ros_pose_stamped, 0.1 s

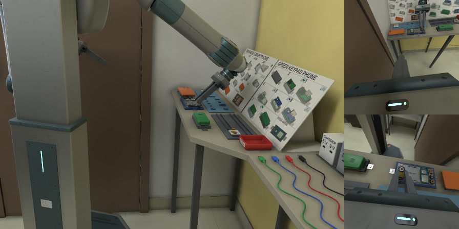R 420 -473 45, -22 67 -71, 94 34 2, 17. L 429 28 189, 35 -74 -57, -90 -43 0, 0. Base. Camera -1044 -644 470, 93 19 -33, 22 -98 4
right_pose: {position: {x: 0.4199, y: -0.4728, z: 0.0446}, orientation: {x: -0.528, y: -0.758, z: -0.229, w: 0.306}}
right_gripper: {position: 0.0165}
left_pose: {position: {x: 0.4290, y: 0.0282, z: 0.1887}, orientation: {x: 0.749, y: -0.475, z: 0.390, w: 0.247}}
left_gripper: {position: 0.0000}
base: {forward: 0.0000, left: 0.0000, turn_left: 0.000}

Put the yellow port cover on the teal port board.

right_pose: {position: {x: 0.4193, y: -0.4728, z: 0.0338}, orientation: {x: -0.527, y: -0.759, z: -0.231, w: 0.304}}
right_gripper: {position: 0.0149}
left_pose: {position: {x: 0.4292, y: 0.0281, z: 0.1886}, orientation: {x: 0.749, y: -0.475, z: 0.390, w: 0.247}}
base: {forward: 0.0000, left: 0.0001, turn_left: 0.000}
